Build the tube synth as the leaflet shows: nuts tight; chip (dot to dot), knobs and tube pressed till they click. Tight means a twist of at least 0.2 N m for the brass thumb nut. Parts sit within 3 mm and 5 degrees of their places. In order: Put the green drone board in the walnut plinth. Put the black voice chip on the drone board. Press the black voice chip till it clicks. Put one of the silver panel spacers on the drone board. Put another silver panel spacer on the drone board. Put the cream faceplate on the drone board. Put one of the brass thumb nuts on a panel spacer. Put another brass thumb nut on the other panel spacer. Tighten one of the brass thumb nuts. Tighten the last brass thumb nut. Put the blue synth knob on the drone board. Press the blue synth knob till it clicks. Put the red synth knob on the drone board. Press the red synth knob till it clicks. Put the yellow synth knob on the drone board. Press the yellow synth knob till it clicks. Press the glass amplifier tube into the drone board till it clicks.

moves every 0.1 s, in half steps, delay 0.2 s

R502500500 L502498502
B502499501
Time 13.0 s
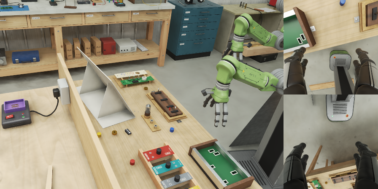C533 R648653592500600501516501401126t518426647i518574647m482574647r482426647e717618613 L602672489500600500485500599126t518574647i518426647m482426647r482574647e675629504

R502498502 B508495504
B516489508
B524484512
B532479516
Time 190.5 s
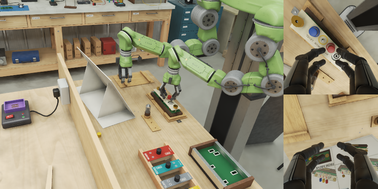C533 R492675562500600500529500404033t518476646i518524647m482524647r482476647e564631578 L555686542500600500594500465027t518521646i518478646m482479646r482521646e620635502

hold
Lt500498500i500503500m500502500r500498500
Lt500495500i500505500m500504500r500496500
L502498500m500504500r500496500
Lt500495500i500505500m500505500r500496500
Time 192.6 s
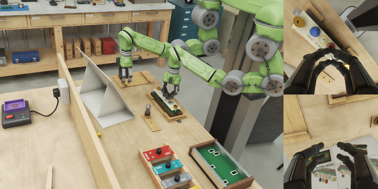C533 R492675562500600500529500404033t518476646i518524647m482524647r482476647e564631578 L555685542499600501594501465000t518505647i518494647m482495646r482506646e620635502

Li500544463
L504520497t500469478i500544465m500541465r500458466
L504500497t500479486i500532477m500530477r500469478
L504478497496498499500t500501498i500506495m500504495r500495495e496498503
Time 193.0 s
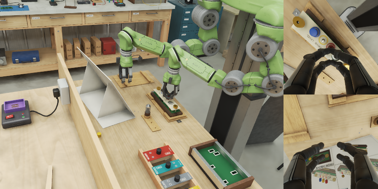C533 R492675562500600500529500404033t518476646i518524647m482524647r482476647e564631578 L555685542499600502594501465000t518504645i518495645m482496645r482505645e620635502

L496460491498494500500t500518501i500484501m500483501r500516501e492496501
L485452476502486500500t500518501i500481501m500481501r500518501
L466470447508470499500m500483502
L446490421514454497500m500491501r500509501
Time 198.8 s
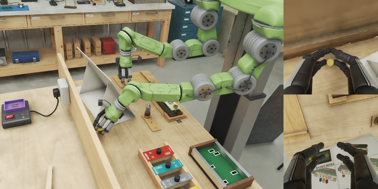C533 R491675562500600500529500404033t518476646i518524647m482524647r482476647e565631578 L466694475439579490484501599000t518506646i518494646m482483646r482515646e582636489

L582440523500534500500
L595466531500540498500t500498499
L605488539502544498500
L609496547502548498500
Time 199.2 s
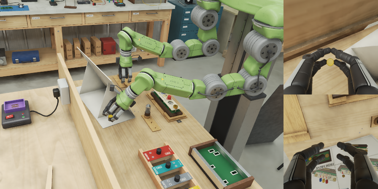C533 R492675562500600500529500404033t518476646i518524647m482524647r482476647e565631578 L480674480438578502504501600000t518507646i518493646m482483647r482516647e595636489

L606500555502548498500
L601500562502548498500
L595500572502548498500
L590500579500548500500
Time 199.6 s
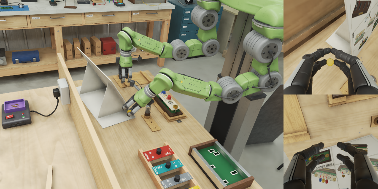C533 R492675562500600500529500404033t518476646i518524647m482524647r482476647e564631578 L502673490442579521535501594000t518507646i518493646m482483647r482516647e613638490

L583502586500546500500
L578502591502544498500
L571500598502544498500
L568500601502544498500
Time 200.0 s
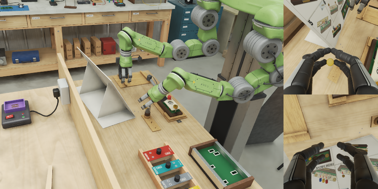C533 R492675562500600500529500404033t518476646i518524647m482524647r482476647e564631578 L521673506452579538564502577000t518507646i518493646m482483647r482516647e626638493

L562500604502542498500
L558500605502540498500
L555502608502540500500
L553504608502538500500
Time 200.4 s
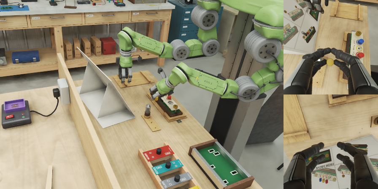C533 R492675562500600500529500404033t518476646i518524647m482524647r482476647e564631578 L535673527466579551583501555000t518507646i518493646m482483647r482516647e632637494

L550514605502536498500
L544524595502532498500
L535526577502526500500
L524522554502518500500
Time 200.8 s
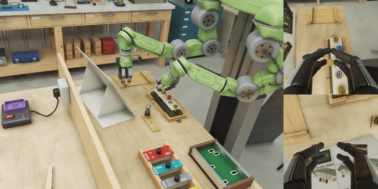C533 R492675562500600500529500404033t518476646i518524647m482524647r482476647e564631578 L546674549481579558595500531000t518507646i518493646m482483647r482516647e632638494

L514514530502510500500
hold
hold
hold
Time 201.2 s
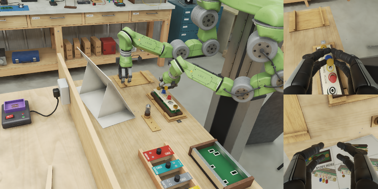C533 R492675562500600500529500404033t518476646i518524647m482524647r482476647e564631578 L551679561489579560598500518000t518507646i518493646m482483647r482516647e629639495

hold
hold
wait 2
L506508480
L510516466
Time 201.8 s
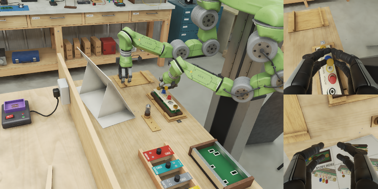C533 R492675562500600500529500404033t518476646i518524647m482524647r482476647e564631578 L551679561489579561598500518000t518507646i518493646m482483647r482516647e629639495

L511522471
L506524489
L504526497
L502522500
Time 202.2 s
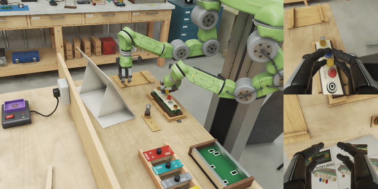C533 R492675562500600500529500404033t518476646i518524647m482524647r482476647e564631578 L553682557489579561598500518000t518507646i518493646m482483647r482516647e632640494

hold
L502504500
hold
hold
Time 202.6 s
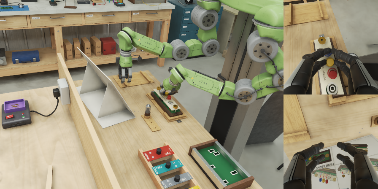C533 R491675562500600500529500404033t518476646i518524647m482524647r482476647e564631578 L553686556490579561598500517000t518507646i518493646m482483647r482516647e632641494

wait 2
Lt500503500i500497500m500502499r500499499
Lt500511501i500490501m500498500r500503500
Lt500514501i500486501m500496500r500506500
Lm500496500r500506500
Lr500504500
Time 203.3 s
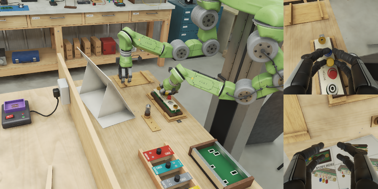C533 R492675562500600500529500404033t518476646i518524647m482524647r482476647e564631578 L553686556489579561598500518003t518510646i518491646m482482646r482516646e632641494

hold
hold
L502496500
L502486500
L500476500
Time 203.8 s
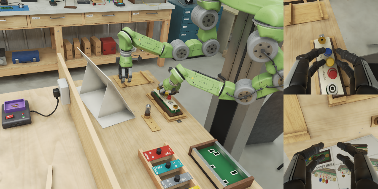C533 R492675562500600500529500404033t518476646i518524647m482524647r482476647e564631578 L553686556489579561598500518026t518521647i518479647m482478646r482522646e632641494

L500474500
L502478500
L502486500
hold
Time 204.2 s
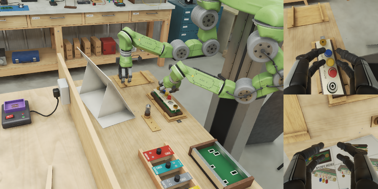C533 R492675562500600500529500404033t518476646i518524647m482524647r482476647e564631578 L552682556489579561598500518026t518521647i518479647m482478646r482522646e632640494

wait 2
Lt500496500i500505500m500504500r500496500
Lt500495500i500506500m500505500r500495500
Lt500495500
Lt500495500i500506500m500505500r500495500
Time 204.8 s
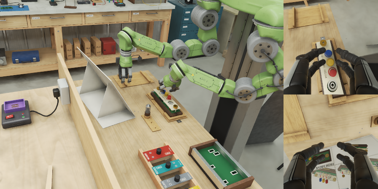C533 R492675562500600500529500404033t518476646i518524647m482524647r482476647e564631578 L552681556489579561598500518025t518520647i518480647m482479646r482521646e632639494

Lt500495500i500506500m500505500r500495500
Lt500495500i500506500m500505500r500495500
Lt500495500i500506500m500505500r500495500
Lt500495500i500506500m500505500r500495500
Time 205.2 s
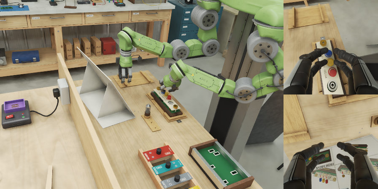C533 R492675562500600500529500404033t518476646i518524647m482524647r482476647e564631578 L552681556489579561598500518011t518514647i518487647m482485647r482515647e632639494

Lt500495500i500506500m500505500r500495500
Lt500495500m500505500r500495500
L502502500i500503499m500505500r500495500
L502510500t500497499i500505498m500503499r500497499
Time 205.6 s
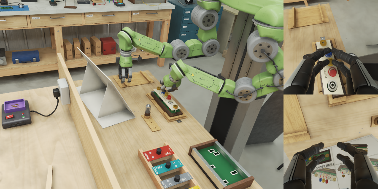C533 R492675562500600500529500404033t518476646i518524647m482524647r482476647e564631578 L552681556489579561598500518000t518508647i518493647m482490647r482510647e632639494

L504518499t500494497i500508496m500506497r500494497
L504524499m500505498r500495498
L504528499m500505498r500495498
L506528497
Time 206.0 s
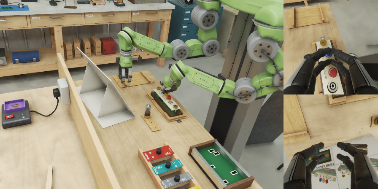C533 R492675562500600500529500404033t518476646i518524647m482524647r482476647e564631578 L552682557489579561598500518000t518506647i518494648m482494646r482507646e632640494

Lt500496498i500507497
hold
Lm500504499
L506520497t500497498i500506497m500503499r500496499
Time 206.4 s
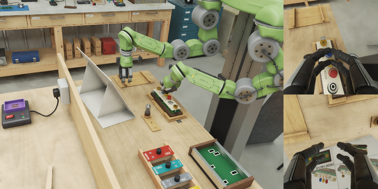C533 R492675562500600500529500404033t518476646i518524647m482524647r482476647e564631578 L552682557488578561598501518000t518506647i518494647m482494645r482506645e632640494

L506498499t500503499i500498498m500497500r500502500
L503474495498502498500t500513500i500488500m500488502r500512502
L493456487494508499500t500517500i500482500m500484501r500517501
L480458469486518499500m500486501
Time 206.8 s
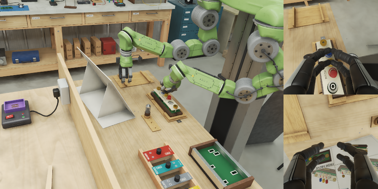C533 R492675562500600500529500404033t518476646i518524647m482524647r482476647e564632578 L552682557489579560598500518000t518507646i518494647m482493645r482507645e632640494

L458480441469536500500
L439498414458550502500
L429506402450558507500i500499500
L428508400449560512500
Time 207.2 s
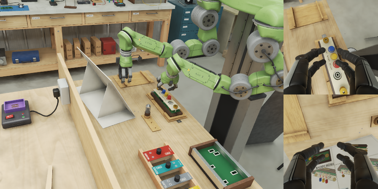C533 R492675562500600500529500404033t518476646i518524647m482524647r482476647e564631578 L548676550497585552600501504030t518523647i518477647m482478647r482522646e623635497

L432508401450558514500t500499500i500501500
L442506409454552515500
L456506427464542515500
L470504449476530513500
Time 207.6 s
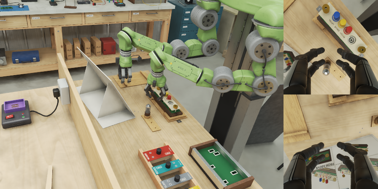C533 R491675562500600500529500404033t518476646i518524647m482524647r482476647e564631578 L533678528506598520593501463031t518524646i518476647m482477647r482523646e604630500

L487502474487516508500
hold
L502500500
hold
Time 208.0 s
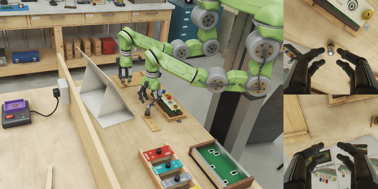C533 R492675562500600500529500404033t518476646i518524647m482524647r482476647e565631578 L526679517501600501582500442030t518523646i518477647m482477647r482523646e599632501

hold
L502514500
L502530500
L502540500
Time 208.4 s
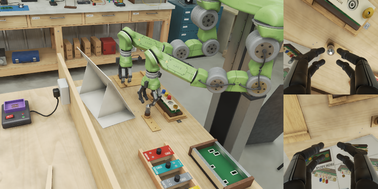C533 R492675562500600500529500404033t518476646i518524647m482524647r482476647e564631578 L525679517500600500582500442030t518523646i518477647m482477647r482523646e599633501

L502542502498500502500
L504540501
L504534501
L504520499
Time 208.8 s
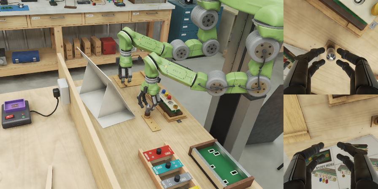C533 R491675562500600500529500404033t518476646i518524647m482524647r482476647e564631578 L525688517500600500582499442030t518523646i518477647m482477647r482524646e600636501

hold
hold
hold
Lt500495500i500505500m500505500r500496500
hold
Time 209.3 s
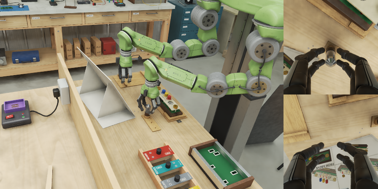C533 R492675562500600500529500404033t518476646i518524647m482524647r482476647e564631578 L526692517500600499582500442030t518523646i518477647m482477647r482524646e601639501

Li500505500m500505500r500496500
Lt500495500i500505500m500505500r500496500
Lt500495500i500505500m500505500r500496500
Li500505500m500505500r500496500
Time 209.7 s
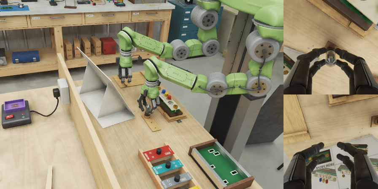C533 R492675562500600500529500404033t518476646i518524647m482524647r482476647e564631578 L526692517500600499582500442020t518518646i518482647m482482647r482520646e601639501

Lt500495500i500505500m500506500r500496500
Lt500495500i500505500m500505500r500496500
Li500506500m500506500r500496500
Lt500495500i500506500m500506500r500496500
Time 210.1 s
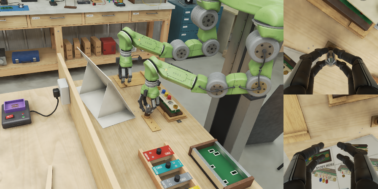C533 R492675562500600500529500404033t518476646i518524647m482524647r482476647e564631578 L526692517500600499582500442008t518512646i518487647m482488647r482515646e601639501

Lt500495500i500506500m500506500r500496500
Lt501500500i500505499r500496500
L502500500i500504499r500496500
Lr500495500
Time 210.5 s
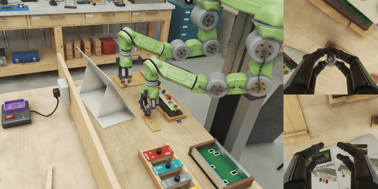C533 R492675562500600500529500404033t518476646i518524647m482524647r482476647e564631578 L526692517500600499582500442000t518508647i518492648m482493647r482511646e601639501

Lr500495500
Lt499493497i500509495m500510495r500492496
Lt499480490i500528484m500528483r500474485
Lt499470480i500541468m500542467r500460469
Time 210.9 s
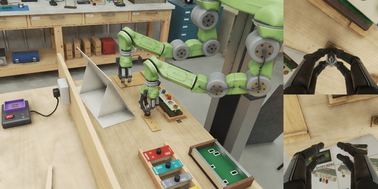C533 R492675562500600500529500404033t518476646i518524647m482524647r482476647e564631578 L526692517500600499582500442000t519510647i518494647m482494647r482509647e601639501

L502494500t500468477i500544463m500544462r500457464
L502484500t500469478r500457465
L502478500
L504474499
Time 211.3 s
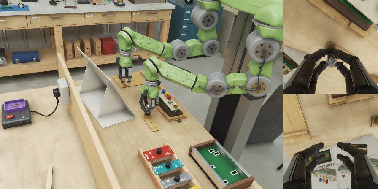C533 R491675562500600500529500404033t518476646i518524647m482524647r482476647e564631578 L526691517500600499582500442000t519506645i518496646m482497646r482507646e601639501

L516470509500510500500m500542463
L533466524500528500500
L554462539500546500500
L570460550500562498500
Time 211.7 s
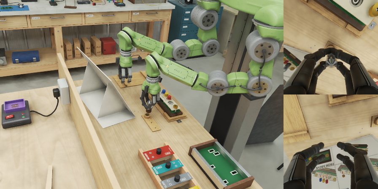C533 R491675562500600500529500404033t518476646i518524647m482524647r482476647e564631578 L527686518499600499579500438000t519506645i518496646m482497646r482507646e601637501

L580462556500570498500
L578466557502570498500
L566472549502560498500
L550478537500546498500
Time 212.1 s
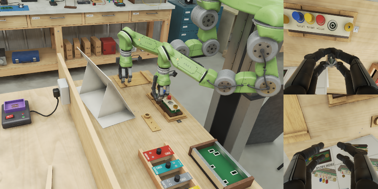C533 R492675562500600500529500404033t518476646i518524647m482524647r482476647e564631578 L541678529499600499544500410000t519506645i518496646m482497646r482507646e610635502

L533486522500528498500
L516492509
hold
hold
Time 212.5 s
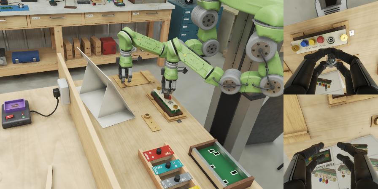C533 R492675562500600500529500404033t518476646i518524647m482524647r482476647e564631578 L550674535499600500518500402000t519506645i518496646m482497646r482507646e616634502

hold
L521502504500502498500
L538508509
L540516509
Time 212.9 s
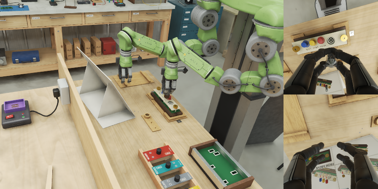C533 R491675562500600500529500404033t518476646i518524647m482524647r482476647e564631578 L551674536500600500518500402000t519506645i518496646m482497646r482507646e616633502

L530524507
L517530503
L506532499
L502526500
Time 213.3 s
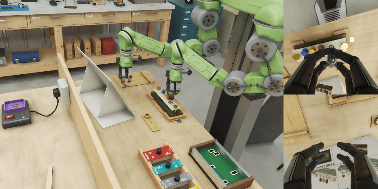C533 R492675562500600500529500404033t518476646i518524647m482524647r482476647e564631578 L557678537500600499517499401000t519506645i518496646m482497646r482507646e621635501

L502518500
L502510500
L504508499
L504506499
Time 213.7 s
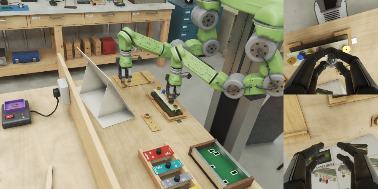C533 R491675562500600500529500404033t518476646i518524647m482524647r482476647e564631578 L558682537501600500517499401000t519506645i518496646m482497646r482507646e622638500

hold
L502500500
hold
hold
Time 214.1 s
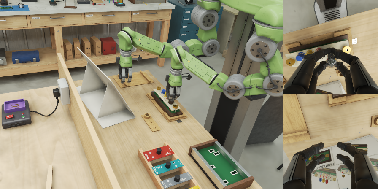C533 R492675562500600500529500404033t518476646i518524647m482524647r482476647e564631578 L558684537501600500517499401000t519506645i518496646m482498646r482507646e622639500

L502504500
L502512500
L502514500
L504514499
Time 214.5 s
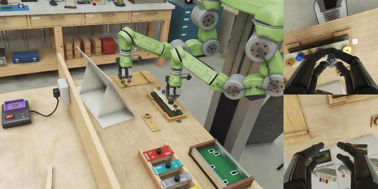C533 R492675562500600500529500404033t518476646i518524647m482524647r482476647e564631578 L558685537501600500517499401000t519506645i518496646m482498646r482507646e622639500

L504520499
L504524497m500542464
L504526497
L504530497i500542465
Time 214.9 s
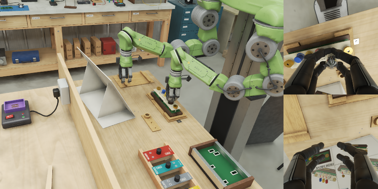C533 R492675562500600500529500404033t518476646i518524647m482524647r482476647e564631578 L558686538500600500517500401000t519505645i518497645m482498645r482507645e622640500

L504530497r500458466
L504530497
hold
Lr500458467
L504528497t499470480i500541467m500541465
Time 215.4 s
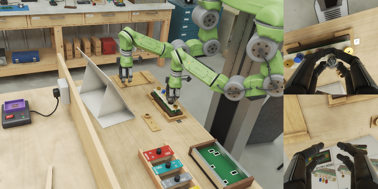C533 R492675562500600500529500404033t518476646i518524647m482524647r482476647e564631578 L558687538500600500517500401000t520506645i518497645m482498645r482506645e622640500

L504516497t499479487i500530479m500530477r500469479
L504502497t499499497i500505495m500505494r500493495
L504500497t499513501i500485501m500484500r500512501
Lt499515502i500483502m500482502r500514502
Li500482503r500514503
L504494499t500507501r500509502
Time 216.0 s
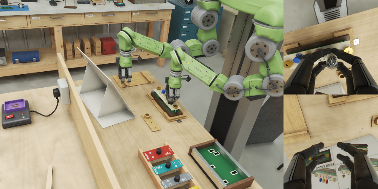C533 R491675562500600500529500404033t518476646i518524647m482524647r482476647e564632578 L558687537501600500517499401003t519511645i518492644m482491644r482509644e623640500

L504474499t500502500i500496500m500497500
L502452500r500501500
L502438500i500501500
L501436494
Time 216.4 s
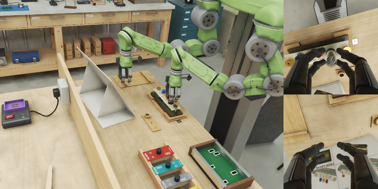C533 R492675562500600500529500404033t518476646i518524647m482524647r482476647e564631578 L558685537501600500517500401027t519522647i518478647m482479647r482521647e623639500

L501448471
L498466445
L497486411
L497500387
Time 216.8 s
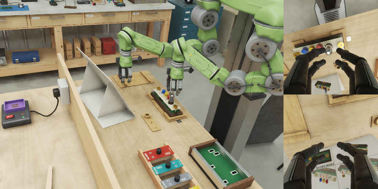C533 R492675562500600500529500404033t518476646i518524647m482524647r482476647e564631578 L558672533500600500517500401026t519521646i518479646m482479646r482521647e622633500

L497506374
L496506372
L496508372
L494508373
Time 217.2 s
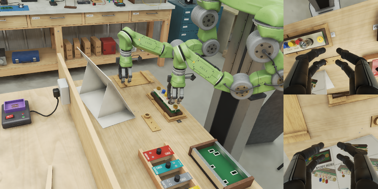C533 R492675562500600500529500404033t518476646i518524647m482524647r482476647e564631578 L556671510501600501517501401026t519521646i518479646m482479646r482521647e626635496

L495506375
L494506373
L496506372
L496506372
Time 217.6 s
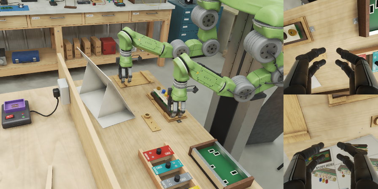C533 R492675562500600500529500404033t518476646i518524647m482524647r482476647e564631578 L555672484501600501517501401026t519521646i518479646m482479646r482521647e626637493

L495506375
L495506375e460502463
L495504377e461494456
L496504383e463492454
